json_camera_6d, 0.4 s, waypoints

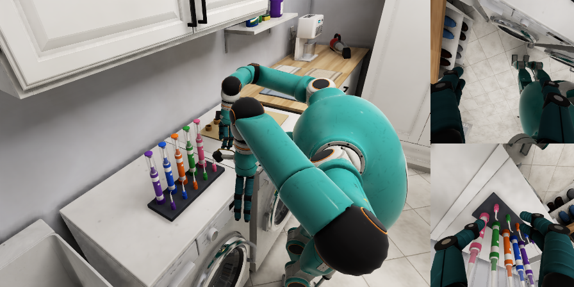R 34 -9 1078, -11 86 49, 23 51 -83, 60, tips 0 -39 145, 12 38 147, -12 38 146. L 84 132 686, 7 83 55, 26 -55 80, 126, tips 0 75 145, 12 -74 147, -12 -74 147. Base. Camera 772, -7 -83 -55
{"right": {"position": [0.034, -0.009, 1.078], "rotation": [0.967, -0.021, 0.256, 0.231, 0.506, -0.831], "gripper": 0.060, "thumb": [0.000, -0.039, 0.145], "index": [0.012, 0.038, 0.147], "middle": [-0.012, 0.038, 0.146]}, "left": {"position": [0.084, 0.132, 0.686], "rotation": [-0.963, -0.085, 0.257, 0.261, -0.545, 0.797], "gripper": 0.126, "thumb": [0.000, 0.075, 0.145], "index": [0.012, -0.074, 0.147], "middle": [-0.012, -0.074, 0.147]}, "base": [0.000, 0.000, 0.000]}

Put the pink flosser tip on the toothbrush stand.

{"right": {"position": [0.108, -0.028, 1.048], "rotation": [0.935, -0.023, 0.353, 0.319, 0.491, -0.811], "gripper": 0.060, "thumb": [0.000, -0.039, 0.145], "index": [0.012, 0.038, 0.147], "middle": [-0.012, 0.038, 0.146]}, "left": {"position": [0.085, 0.131, 0.685], "rotation": [-0.963, -0.086, 0.257, 0.261, -0.545, 0.797], "gripper": 0.126, "thumb": [0.000, 0.075, 0.145], "index": [0.012, -0.074, 0.147], "middle": [-0.012, -0.074, 0.147]}, "base": [0.000, 0.000, 0.000]}
